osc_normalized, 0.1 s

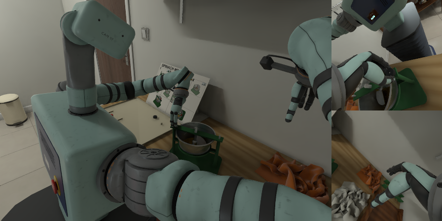R 442 -348 396, 0 0 -100, 100 0 0, 81, tips 13 -10 103, 18 89 104, 3 89 105. L 413 50 175, 0 0 -100, 82 57 0, 18, tips 12 -23 105, 18 -54 105, 3 -52 105. Base. Camera -69 -441 629, 57 65 -50, 75 -66 0

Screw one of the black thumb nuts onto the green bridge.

[0.000, 0.000, 0.000, 0.000, 0.000, 0.000, -1.00, 0.000, 0.000, 0.000, 0.000, 0.000, 0.000, 0.000, 0.000, 0.000, 0.001, 0.003, 0.000, -0.002, 0.003, -0.005, 0.92, -0.005, 0.013, 0.009, 0.002, -0.010, 0.007, 0.000, 0.000, 0.000, 0.000, 0.000, 0.000]
